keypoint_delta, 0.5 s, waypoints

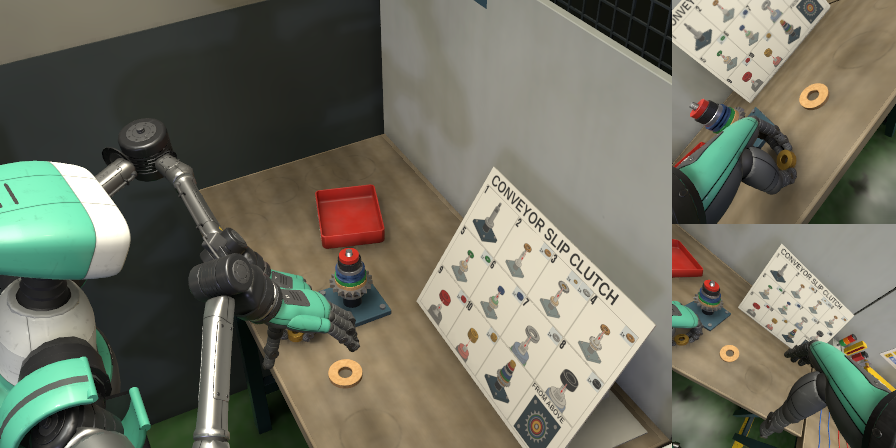R -99 892 813, 0 100 0, 91 0 40, 96, tips 15 -12 123, 21 106 124, 4 106 125, -13 107 122, -28 104 102. L -143 1102 1041, -1 100 0, -100 -1 -6, 24, tips 14 -27 125, 24 -65 125, 6 -66 125, -10 -43 56, -22 -42 51. Base. Camera 1117, -4 63 77, 100 6 0

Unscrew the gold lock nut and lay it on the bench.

R500500500t500500500 L500443500484500500517500501t500510500i500489500m500490500r500502502l500501501 B500500500
